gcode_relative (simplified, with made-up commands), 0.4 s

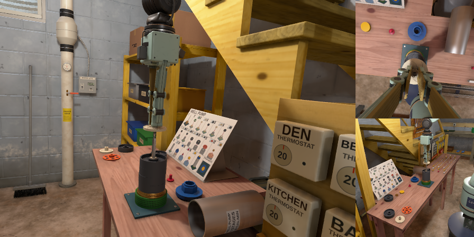R 176 -506 279, 0 0 -100, -100 0 0, 16. Camera -472 -287 386, 90 -41 -15, -40 -91 7

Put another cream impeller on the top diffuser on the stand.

G91 G1 X0.1 Y-0.1 Z-23.9 A0.0 B0.0 C0.0 S9.5
